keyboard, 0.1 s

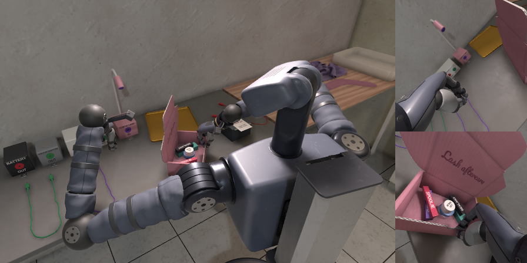R 15 727 907, -6 100 3, -88 -7 46, 0, tips 11 38 124, 19 48 124, 6 52 126, -10 43 56, -22 42 51. L -322 584 728, 0 100 0, 28 0 -96, 0, tips 15 -41 124, 24 -50 125, 6 -50 125, -10 -41 60, -21 -40 54. Base. Camera 1588, -1 58 81, 100 2 0

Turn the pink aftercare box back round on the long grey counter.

R> d5 s3 e4
